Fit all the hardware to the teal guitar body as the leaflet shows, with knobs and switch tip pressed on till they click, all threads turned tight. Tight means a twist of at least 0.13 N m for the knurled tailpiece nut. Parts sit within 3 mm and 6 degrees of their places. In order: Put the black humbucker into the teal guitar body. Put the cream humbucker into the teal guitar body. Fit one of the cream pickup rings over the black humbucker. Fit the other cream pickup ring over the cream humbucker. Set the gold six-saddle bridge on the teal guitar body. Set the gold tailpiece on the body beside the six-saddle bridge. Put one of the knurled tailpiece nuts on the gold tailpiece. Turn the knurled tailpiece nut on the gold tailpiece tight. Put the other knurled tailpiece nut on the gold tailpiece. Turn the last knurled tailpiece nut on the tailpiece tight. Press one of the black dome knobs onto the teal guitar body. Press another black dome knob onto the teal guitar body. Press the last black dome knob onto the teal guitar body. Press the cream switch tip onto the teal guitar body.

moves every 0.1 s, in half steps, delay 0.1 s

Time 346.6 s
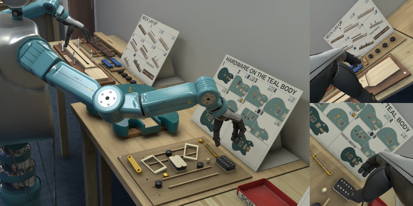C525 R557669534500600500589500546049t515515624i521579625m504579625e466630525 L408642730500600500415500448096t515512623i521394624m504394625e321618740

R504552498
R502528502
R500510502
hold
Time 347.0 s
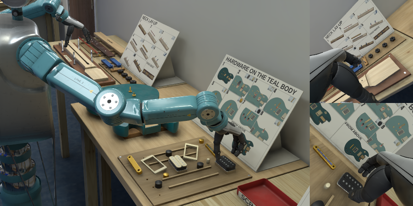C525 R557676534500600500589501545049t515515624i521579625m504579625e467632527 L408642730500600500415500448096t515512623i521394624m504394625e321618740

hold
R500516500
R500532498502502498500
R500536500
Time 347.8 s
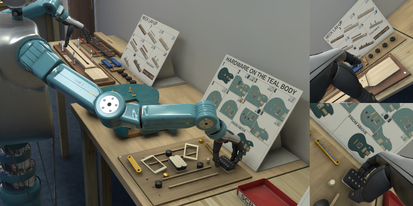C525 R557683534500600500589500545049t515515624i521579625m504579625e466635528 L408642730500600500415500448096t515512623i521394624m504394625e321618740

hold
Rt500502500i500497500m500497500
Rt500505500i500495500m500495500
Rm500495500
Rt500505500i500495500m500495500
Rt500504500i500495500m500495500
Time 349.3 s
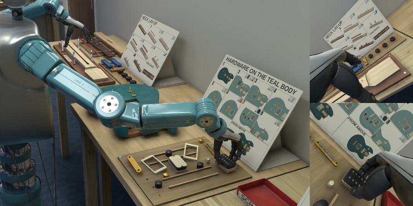C525 R557678534500600500589500545033t515522624i521570625m504570626e466634527 L408642730500600500415500448096t515512623i521394624m504394625e321618740

R479408523500474500500m500494498
R463416543500468500500
R446436564502464500500
R435460576502464502500
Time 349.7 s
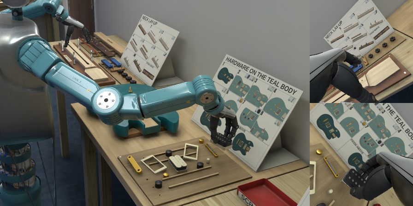C525 R550661543501600500577499564033t515522624i521570625m504570626e464630522 L408642730500600500415500448096t515512623i521394624m504394625e321618740

R429476581502464502500
R427490583500464502500
R425496585500466502500
R426500587502466500500e487512491
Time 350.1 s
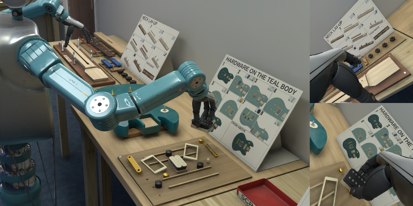C525 R537658559501600499561500579033t515522624i521570625m504570626e461632519 L408642730500600500415500448096t515512623i521394624m504394625e321618740

R426502587502464502500e492512497
R425500585502464502500
R425500585502464502500
R427500585502464502500
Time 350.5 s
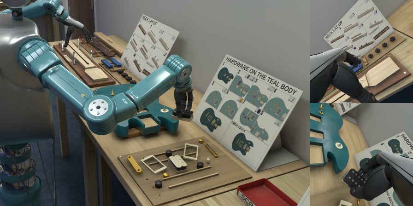C525 R520658579501600500536500593033t515522624i521570625m504570626e459636519 L408642730500600500415500448096t515512623i521394624m504394625e321618740

R428500587502464502500
R428500587502464500500
R425500585502466500500
R427500585500466502500t500516496
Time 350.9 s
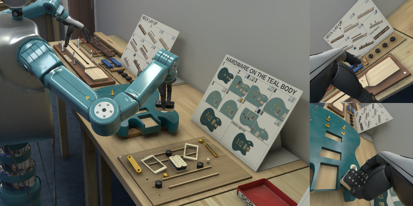C525 R505658598501600501510499599033t515522624i521570625m504570626e462640526 L408642730500600500415500448096t515512623i521394624m504394625e321618740

R427500585500466502500
R427500585502464500500
R427500583502464500500
R427500583500466502500
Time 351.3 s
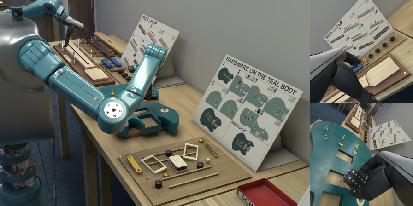C525 R490658616501600501484499599033t515522624i521570625m504570626e467645539 L408642730500600500415500448096t515512623i521394624m504394625e321618740

R429504583500466502500
R437516574502468500500
R448530560502472500500
R468538536502482500500
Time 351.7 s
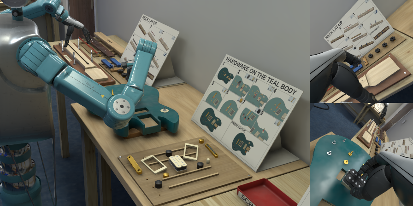C525 R476662632500600501461499592033t515522624i521570625m504570626e469649553 L408642730500600500415500448096t515512623i521394624m504394625e321618740

R487540515500490500500
R498528502
hold
hold
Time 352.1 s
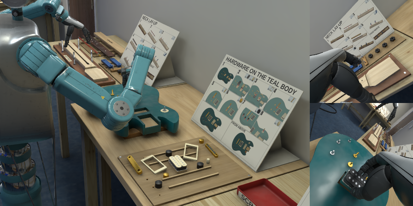C525 R475667634500600501457499590033t515522624i521570625m504570626e468651554 L408642730500600500415500448096t515512623i521394624m504394625e321618740

hold
R498504500502500502500
R498510500
R500514498
R500512498
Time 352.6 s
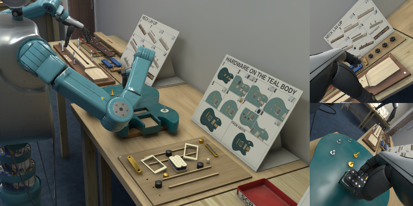C525 R475669634499600502457498590033t515522624i521570625m504570626e467652553 L408642730500600500415500448096t515512623i521394624m504394625e321618740

R500508500
hold
hold
hold
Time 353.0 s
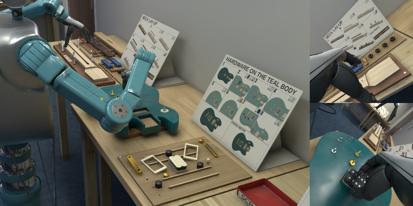C525 R475670634499600502457498590033t515522624i521570625m504570626e467652553 L408642730500600500415500448096t515512623i521394624m504394625e321618740

R498508500
R498516500
R500512500
hold
hold
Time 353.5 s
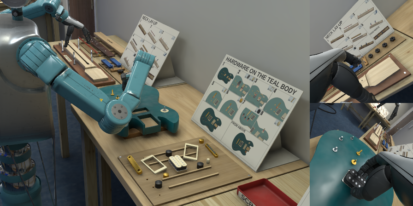C525 R475672634499600502457498590033t515522624i521570625m504570626e466653552 L408642730500600500415500448096t515512623i521394624m504394625e321618740

Rt500508499i500495499m500497499
Rt499500500i500499500m500499500
R500500500t500499500i500501500m500501500
R502498500t500498500i500502500m500502500
Rt500498500i500502500m500502500
Rt500498500i500503500m500503500
Rt500496500i500504500m500505500
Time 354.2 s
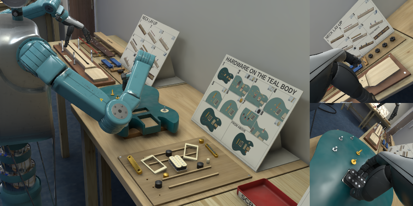C525 R475672634499600502457498590038t515520624i521573626m504573626e466653553 L408642730500600500415500448096t515512623i521394624m504394625e321618740

Rt500497500
Rm500502500
R500490498t500498500i500503500m500502500
R500468498500504502500t500498500
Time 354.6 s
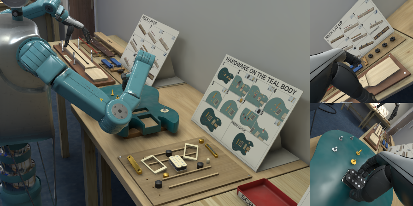C525 R475672634499600502457498590045t515517624i521576626m504577626e466653553 L408642730500600500415500448096t515512623i521394624m504394625e321618740

R505448488500512502500
R517446461500524500500
R530456434500532500500
R537476417500538502500
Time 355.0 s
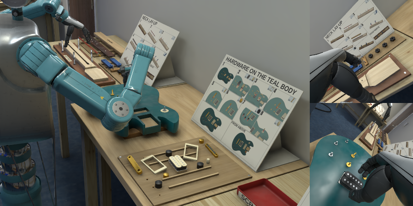C525 R477662629500600502469498595049t515515624i521579626m504579626e467648545 L408642730500600500415500448096t515512623i521394624m504394625e321618740

R540492411500540502500e472484412
R542498409498540500500
R542500409498538500500
R542500409498538500500
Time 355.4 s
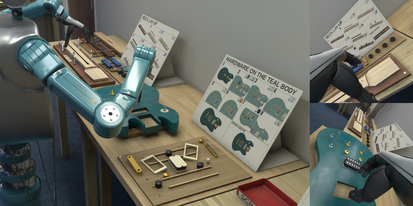C525 R484660612499600502494498600049t515515624i521579626m504579626e462645531 L408642730500600500415500448096t515512623i521394624m504394625e321618740

R542500409498538500500
R542500409498538500500e451472431
R542500409500540500500e451490449
R542502409500540500500e451506463
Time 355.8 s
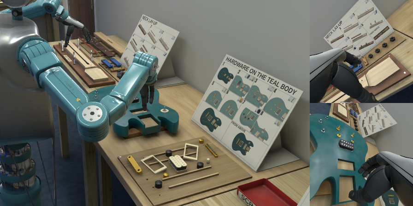C525 R494659590500600502526498597049t515515624i521579626m504579626e449638511 L408642730500600500415500448096t515512623i521394624m504394625e321618740

R542502409498538500500e456516475
R542500409498538500500e463522486
R542502409498540500500
R542502409498540502500
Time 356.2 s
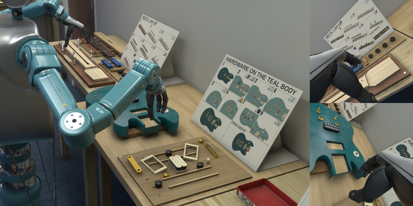C525 R502659570500600502552498585049t515515624i521579626m504579626e440643507 L408642730500600500415500448096t515512623i521394624m504394625e321618740

R542502409498540502500
R542502407498540500500
R540510409498540500500
R540522413498540500500
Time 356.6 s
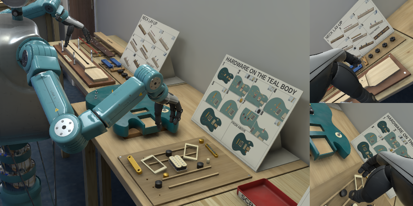C525 R510659553500600502572499569049t515515624i521579626m504579626e437644507 L408642730500600500415500448096t515512623i521394624m504394625e321618740

R537536421498538500500
R526554442498534500500
R516562465498530500500
R507558484498520500500
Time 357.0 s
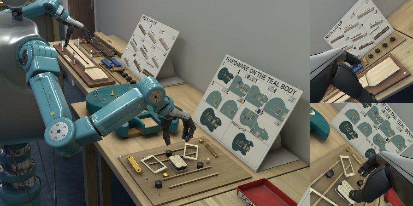C525 R517668536500600501590499544049t515515624i521579626m504579626e432649507 L408642730500600500415500448096t515512623i521394624m504394625e321618740

R502544496500512500500
R500524500
hold
hold
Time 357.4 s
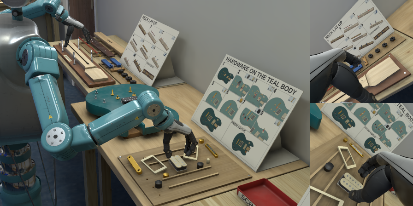C525 R518676534500600501593499537049t515515624i521579626m504579626e431652508 L408642730500600500415500448096t515512623i521394624m504394625e321618740

R502516502498500500500
R502532502496498500500
R502538500
R500532500
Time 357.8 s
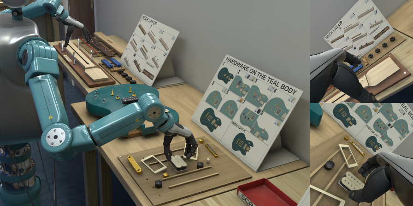C525 R518680534500600500593500538049t515515624i521579626m504579626e430653509 L408642730500600500415500448096t515512623i521394624m504394625e321618740

R500518500
hold
R500500500
hold
Rt500504500i500497500m500496500
Rt500506500i500494500m500494500
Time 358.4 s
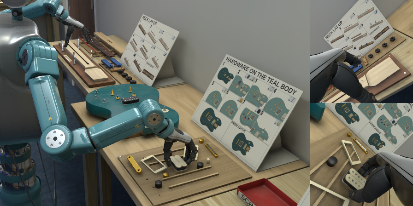C525 R518683534500600499593500538049t515515624i521579626m504579626e429654510 L408642730500600500415500448096t515512623i521394624m504394625e321618740

Rm500494500
Rt500505500i500494500m500494500
Rt500504500i500494500m500494500
Rt500499500i500494500m500494500
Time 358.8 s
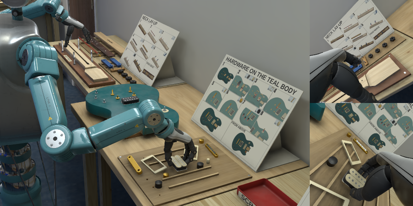C525 R518683534500600500593500538036t515520625i521572626m504572626e429654510 L408642730500600500415500448096t515512623i521394624m504394625e321618740

Rt501503499i500497499m500498499
Rt501510498i500495498m501497498
Rt501518497i500493498m501497498
Rt501518496i500491498m500495498
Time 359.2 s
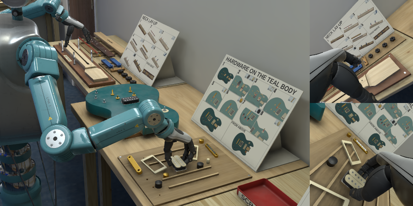C525 R518683534500600499593500538034t515520624i521569625m504570626e429654510 L408642730500600500415500448096t515512623i521394624m504394625e321618740

R500496500m500494498
R500476500i500490497
R500450502500498500500
R497426510500482500500
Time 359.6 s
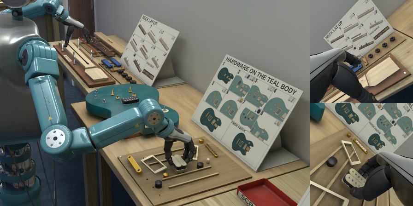C525 R518680534500600500593500538033t515522624i521570625m504570625e430652509 L408642730500600500415500448096t515512623i521394624m504394625e321618740

R489414523500464500500
R481420545500454500500
R470434566500450500500
R463454581500450500500
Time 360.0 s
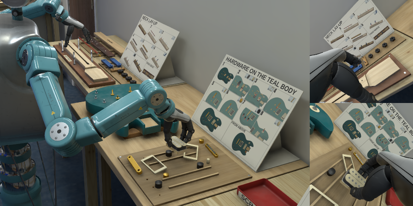C525 R516665539500600499582500557033t515522624i521569625m504570625e435646507 L408642730500600500415500448096t515512623i521394624m504394625e321618740

R460470589500450500500
R458486595500450500500
R456494597500450500500
R456498597500450500500
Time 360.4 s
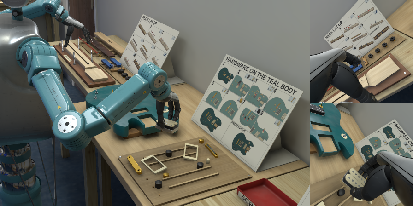C525 R507658561501600499552501585033t515522624i521570625m504570625e442640507 L408642730500600500415500448096t515512623i521394624m504394625e321618740

R456498597502450502500
R458500597502450502500
R458500595502450500500
R456500595502450500500
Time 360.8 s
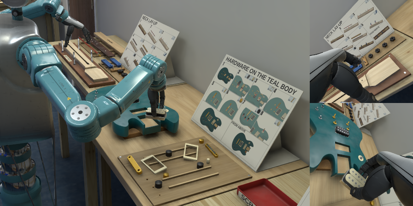C525 R498658581501600498517502598033t515522624i521569625m504570625e452632510 L408642730500600500415500448096t515512623i521394624m504394625e321618740

R456502597502450502500
R458504599500450500500
R460508595500452500500
R463518583500456500500
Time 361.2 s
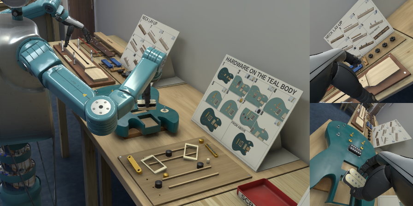C525 R491658599501600499485502599033t515522624i521570625m504570625e461637522 L408642730500600500415500448096t515512623i521394624m504394625e321618740

R470528564502462500500
R482536537502474500500
R493538514502488500500
R498524502500496500500
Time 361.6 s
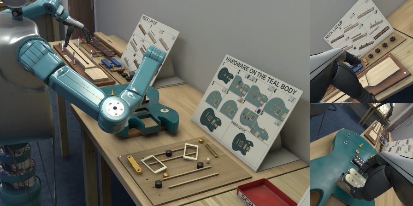C525 R485665613502600499458501591033t515522624i521570625m504570625e466644536 L408642730500600500415500448096t515512623i521394624m504394625e321618740

R500508500
hold
hold
R500506500
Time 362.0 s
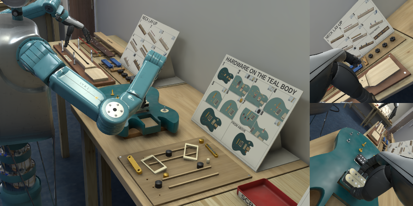C525 R485667613502600499457501590033t515522624i521569625m504570625e466645536 L408642730500600500415500448096t515512623i521394624m504394625e321618740

R500512500
R500514500498500500500
R500512500
R500508500
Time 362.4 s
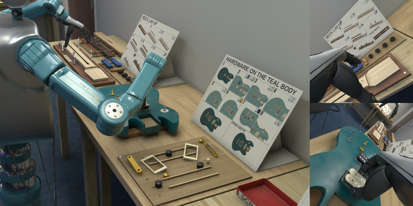C525 R485670613502600499457502590033t515522624i521570625m504570625e465645536 L408642730500600500415500448096t515512623i521394624m504394625e321618740

hold
hold
hold
R500506500
R500514500
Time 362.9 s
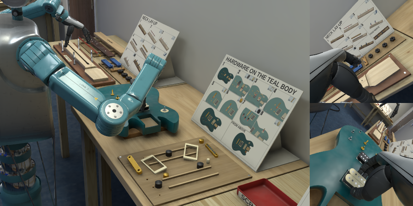C525 R485671613502600498457502590033t515522624i521569625m504570625e465646536 L408642730500600500415500448096t515512623i521394624m504394625e321618740

R500512500
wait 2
Rt501508498i500495499m500497499
Rt500501500i500500501m500499500
Rt500499500i500501500m500501500
Rt500499500i500502500m500502500
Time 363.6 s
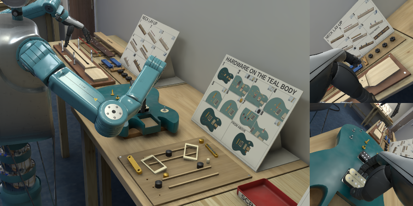C525 R485672613502600499457502590035t515520624i521570625m504570625e464646536 L408642730500600500415500448096t515512623i521394624m504394625e321618740

Rt500499500i500503500m500503500
Rt500498500i500503500m500503500
Rt500496500i500505500m500505500
Rt500498500
Ri500504500
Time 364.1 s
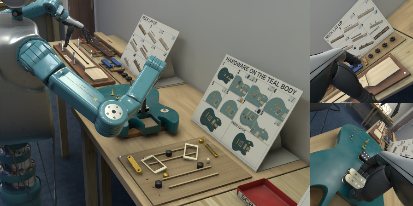C525 R485672613502600499457502590042t515517624i521574625m504575625e464646536 L408642730500600500415500448096t515512623i521394624m504394625e321618740

Rm500502500
R500500500
hold
Rm500499500
Ri500499500
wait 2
R500484500i500499500
R500468500
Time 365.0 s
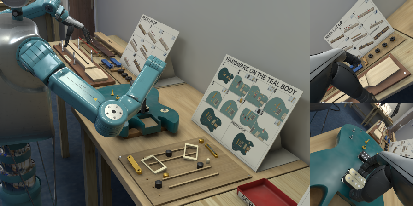C525 R485672613502600498457502590044t515517624i521576625m504576625e464646536 L408642730500600500415500448096t515512623i521394624m504394625e321618740

R500464500m500501500
R498468500i500501500
R500482500
R500494500
